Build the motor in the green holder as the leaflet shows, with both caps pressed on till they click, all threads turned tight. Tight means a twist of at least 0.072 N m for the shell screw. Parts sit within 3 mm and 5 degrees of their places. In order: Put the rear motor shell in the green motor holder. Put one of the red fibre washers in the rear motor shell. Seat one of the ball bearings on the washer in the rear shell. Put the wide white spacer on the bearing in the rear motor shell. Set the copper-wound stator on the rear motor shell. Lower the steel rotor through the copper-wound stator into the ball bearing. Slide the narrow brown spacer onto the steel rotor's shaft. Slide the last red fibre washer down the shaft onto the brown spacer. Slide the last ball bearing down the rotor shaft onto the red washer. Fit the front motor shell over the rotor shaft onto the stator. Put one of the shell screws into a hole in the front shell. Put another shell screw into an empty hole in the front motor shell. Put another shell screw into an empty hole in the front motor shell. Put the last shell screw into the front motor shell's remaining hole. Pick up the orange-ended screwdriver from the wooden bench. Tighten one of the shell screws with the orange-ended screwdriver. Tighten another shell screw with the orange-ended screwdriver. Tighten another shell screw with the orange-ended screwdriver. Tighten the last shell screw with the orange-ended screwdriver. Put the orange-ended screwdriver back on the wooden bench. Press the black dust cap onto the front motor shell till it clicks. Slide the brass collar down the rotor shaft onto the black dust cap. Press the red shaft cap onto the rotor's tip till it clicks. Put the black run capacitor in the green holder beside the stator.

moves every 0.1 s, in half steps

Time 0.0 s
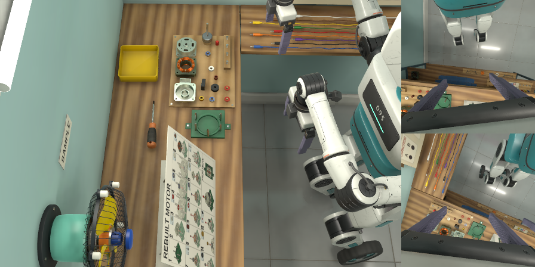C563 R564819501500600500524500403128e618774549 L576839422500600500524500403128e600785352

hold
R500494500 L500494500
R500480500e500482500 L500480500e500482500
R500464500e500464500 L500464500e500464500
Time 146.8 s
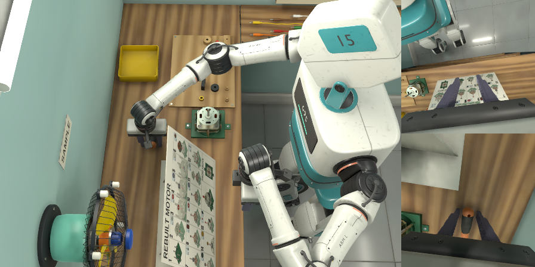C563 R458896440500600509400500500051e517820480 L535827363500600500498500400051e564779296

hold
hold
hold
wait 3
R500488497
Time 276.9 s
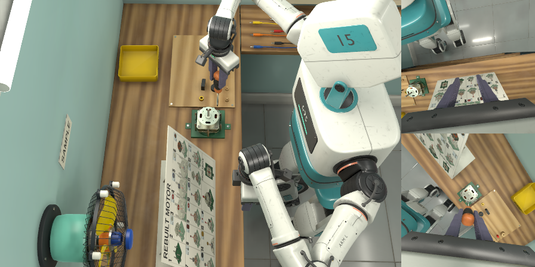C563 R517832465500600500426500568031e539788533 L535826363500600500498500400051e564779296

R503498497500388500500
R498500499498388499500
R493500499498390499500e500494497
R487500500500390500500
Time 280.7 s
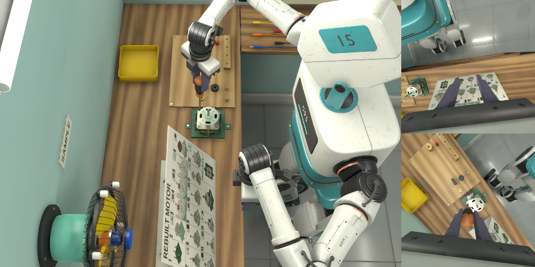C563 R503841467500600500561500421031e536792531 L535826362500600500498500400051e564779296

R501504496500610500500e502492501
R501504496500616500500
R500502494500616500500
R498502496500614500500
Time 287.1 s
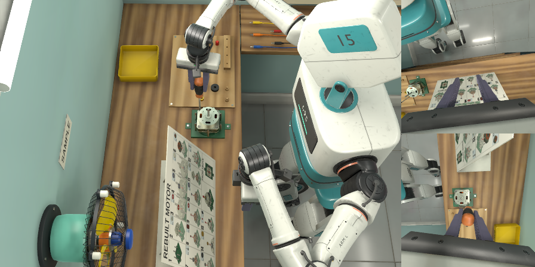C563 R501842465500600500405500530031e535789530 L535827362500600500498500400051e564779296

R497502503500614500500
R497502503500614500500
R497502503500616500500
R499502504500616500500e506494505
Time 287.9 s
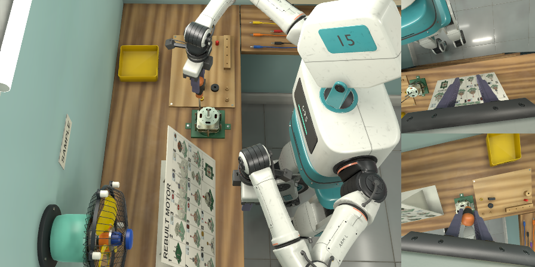C563 R500842467500600500545500589031e537787531 L535826362500600500498500400051e564779296

R503502503500616500500
R503502503500616500500
R504502501500616500500
R504502501500608500500e506488502
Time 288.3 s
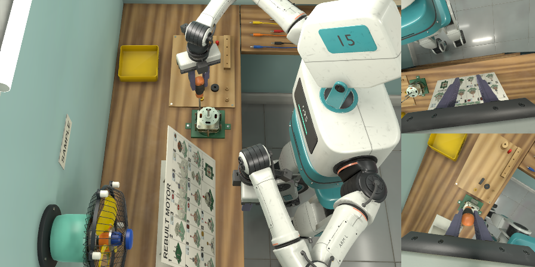C563 R501842467500600500597500522031e538785532 L535826362500600500498500400051e564779296

R503502500500566500500
R500502500500524500500
hold
hold
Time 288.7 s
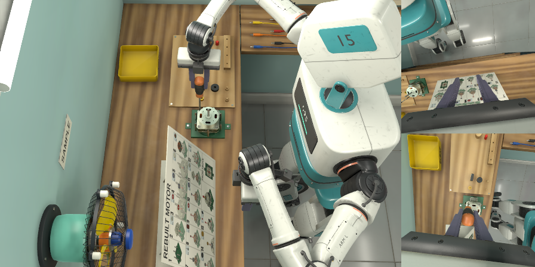C563 R502842467500600500600500492031e538784532 L535827362500600500498500400051e564779296

R500496500500492500500
R500490500500480500500
R498490499500444500500
R496494499500406500500
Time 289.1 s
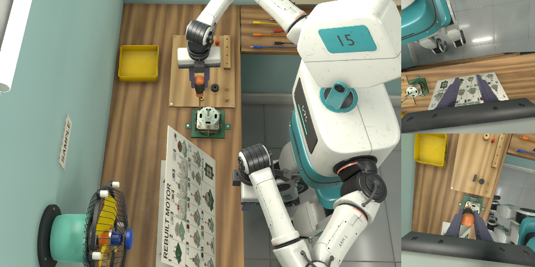C563 R502840467500600500599500513031e538784532 L535826363500600500498500400051e564779296

R494498498500388500500
R494500498499386502500
R497500497499386502500
R500498497500386500500e497500497
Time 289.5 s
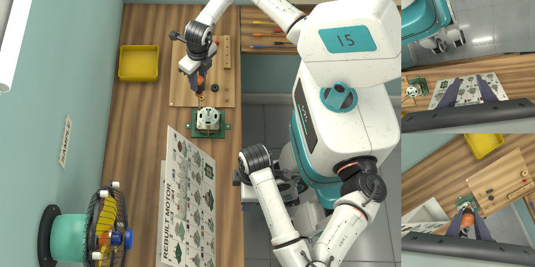C563 R500840467500600500556500583031e537786531 L535826362500600500498500400051e564779296

R500500494500386500500
R500500494500386500500
R500500497500386500500
R501498496500386500500
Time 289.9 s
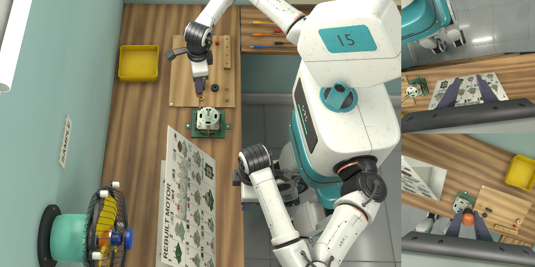C563 R500840466500600500474500596031e536787530 L535827362500600500498500400051e564779296

R501500496500386500500e498502499
R503500497500386500500
R504500498500386500500
R504498498500386500500
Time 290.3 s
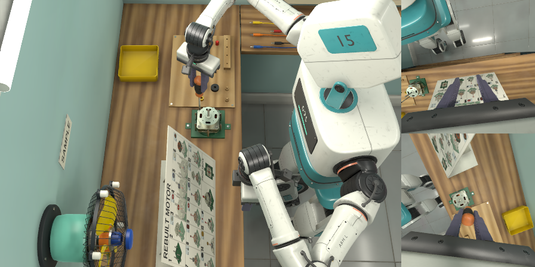C563 R501840465500600500410500543031e536788530 L535826362500600500498500400051e564779296

R504500498498386499500e500500500
R504500498498386499500
R504500501500386500500
R506500502502386501500
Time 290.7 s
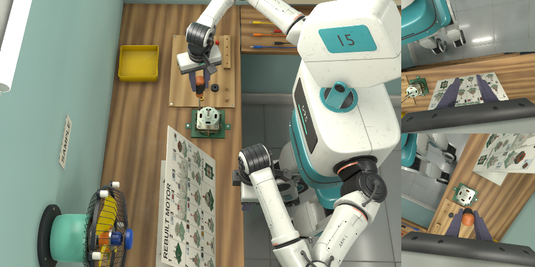C563 R502840465500600500408500460031e536789530 L535826363500600500498500400051e564779296

R505500504500386500500
R502500504501386498500
R502504504501386498500e500502500
R502508504500394500500
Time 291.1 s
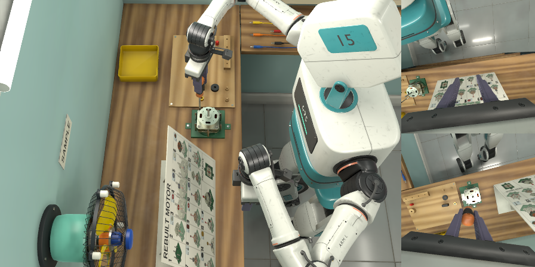C563 R503841466501600500471501404031e536791530 L535827363500600500498500400051e564779296

R500506503500434500500
R500506500500484500500
R500504497500544500500
R500502497500592500500
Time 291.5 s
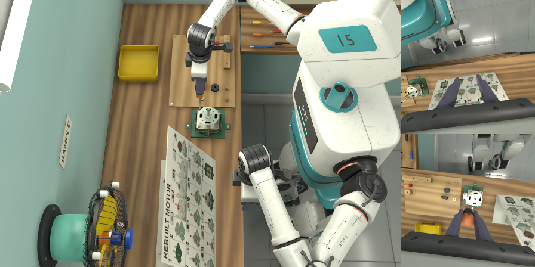C563 R503842466500600500485500401031e536792531 L535826362500600500498500400051e564779296

R498502496500612500500
R498502496500616500500e500494500
R497502497500616500500
R496502499500614500500
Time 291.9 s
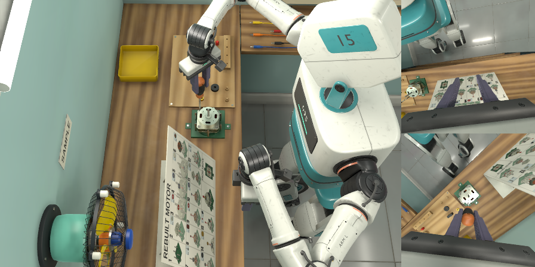C563 R502842465500600500422500438031e536791530 L535826362500600500498500400051e564779296

R496502499500614500500e502494501
R496502499500616500500
R496502499500616500500
R496502502500616500500e503494503
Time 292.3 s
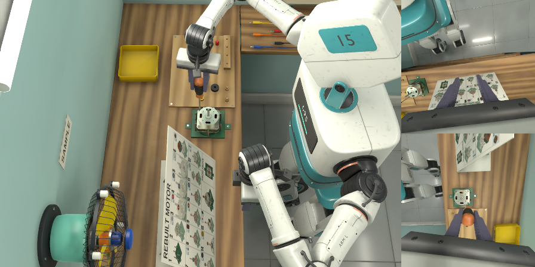C563 R501842465500600500405500530031e535790530 L535827362500600500498500400051e564779296

R496502502500616500500
R497502503500616500500
R497502503500614500500e505494504
R499502504500614500500
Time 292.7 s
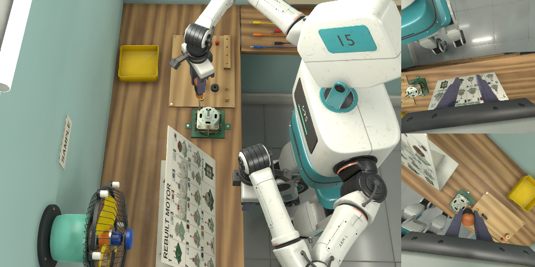C563 R500842466500600500461500592031e536788530 L535827362500600500498500400051e564779296

R499502504500616500500
R502502504500616500500
R502502504500616500500e508492507
R502502504500616500500
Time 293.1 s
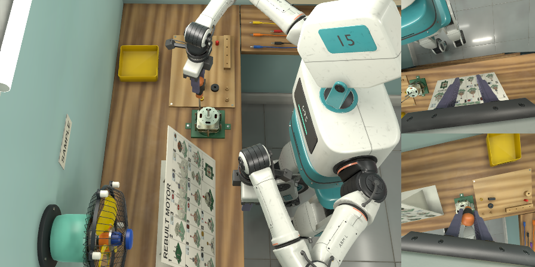C563 R501842467500600500546500589031e537787531 L535826363500600500498500400051e564779296

R503502503500616500500
R503502503500614500500
R504502501500614500500e506492505
R504502501500608500500
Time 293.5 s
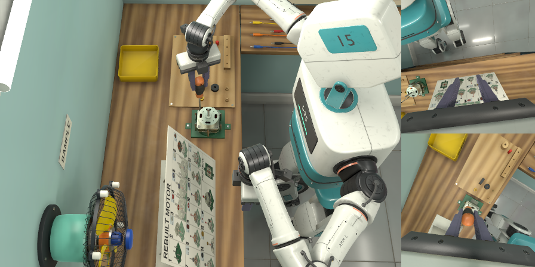C563 R501842467500600500597500523031e538786532 L535826363500600500498500400051e564779296

R503502500500568500500
R500502500500524500500
R500502500
hold
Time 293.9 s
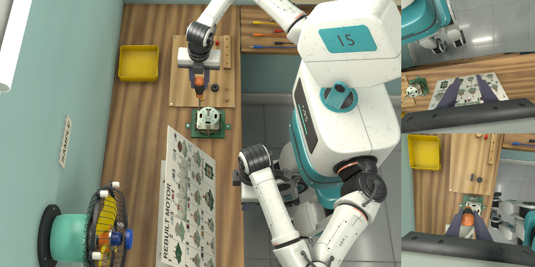C563 R502842467500600500600500492031e538785532 L535827362500600500498500400051e564779296

hold
R500496500500492500500
R498490499500480500500
R497490500500444500500
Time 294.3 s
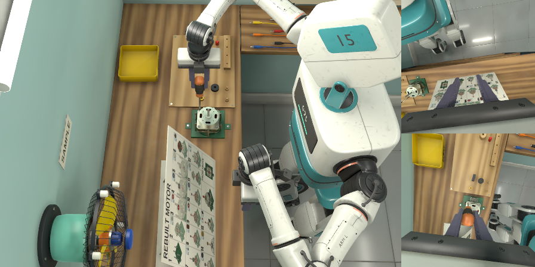C563 R501841467500600500600500504031e538785532 L535827363500600500498500400051e564779296

R496494499500406500500
R496498499500390500500e498500499
R497498497500386500500
R497498497499386502500
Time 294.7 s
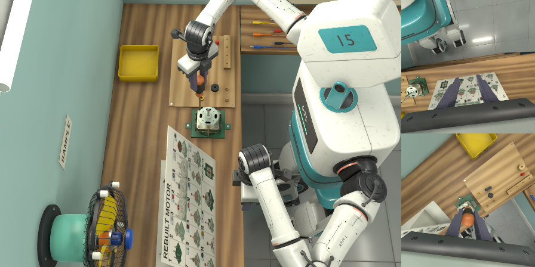C563 R501840467500600500565500576031e537785531 L535826362500600500498500400051e564779296

R497500497500386500500
R498502496500386500500
R498500493500386500500e495502496
R501500496500386500500
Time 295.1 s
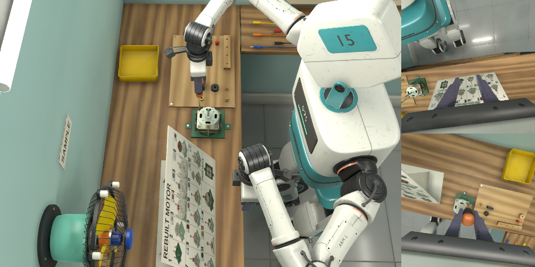C563 R500840466500600500484500599031e536787530 L535827362500600500498500400051e564779296

R501498496500386500500
R503500497500386500500
R503500497500386500500
R505500497498386499500e498504499
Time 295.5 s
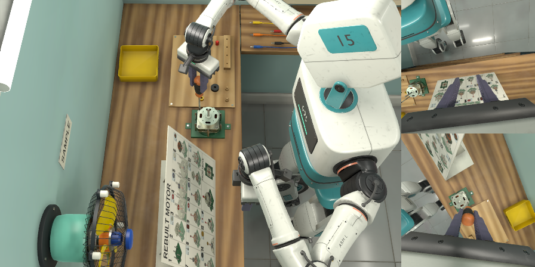C563 R501840465500600500421500562031e535789530 L535826363500600500498500400051e564779296

R505498497498386499500
R504500498500386500500
R504500501500386500500e500502500
R504500501500386500500
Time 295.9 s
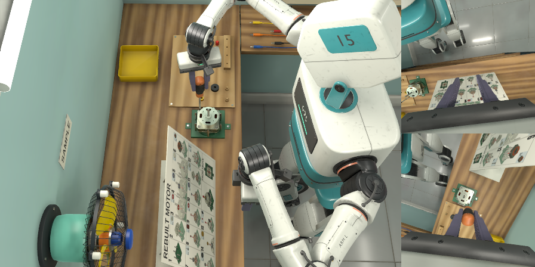C563 R502840465500600500405500470031e535790530 L535827363500600500498500400051e564779296

R503498503500386500500
R505500504500386500500
R503500503500386500500
R502504504500386500500e502502501
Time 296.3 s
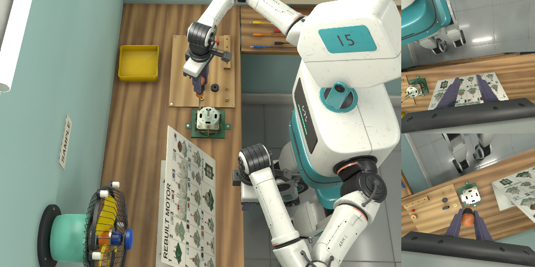C563 R503840466500600500460500408031e536792530 L535826363500600500498500400051e564779296

R502508504502394501500
R500508503502434501500
R500506500500484500500
R498504499500544500500
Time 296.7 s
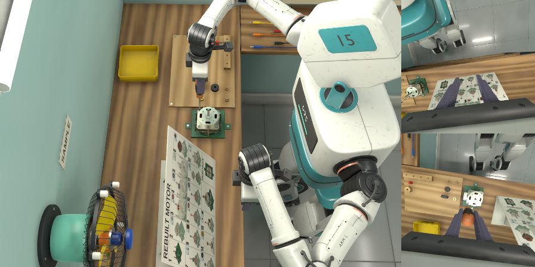C563 R503842466500600500493500400031e536792531 L535826363500600500498500400051e564779296

R498502496500590500500
R498502496500612500500
R498502496500616500500e502490501
R497502497500616500500
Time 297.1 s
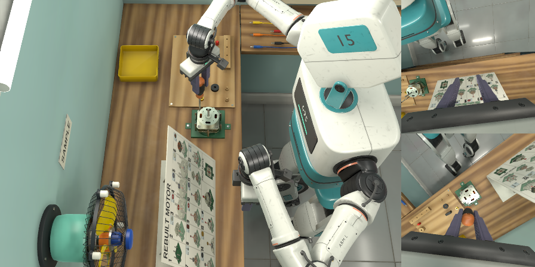C563 R502842465500600500422500437031e535791530 L535826362500600500498500400051e564779296

R496502499500616500500
R496502499500616500500
R496502499500614500500
R494502500500614500500e503492503
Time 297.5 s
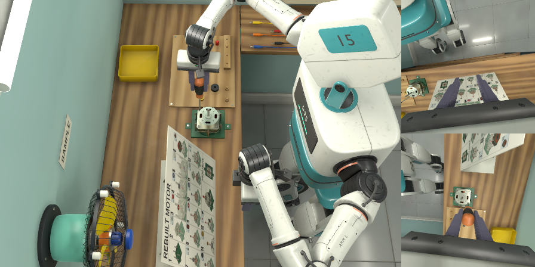C563 R501842465500600500402500519031e535790530 L535827362500600500498500400051e564779296

R496502502500616500500
R497502503500616500500
R497502503500616500500
R497502503500616500500
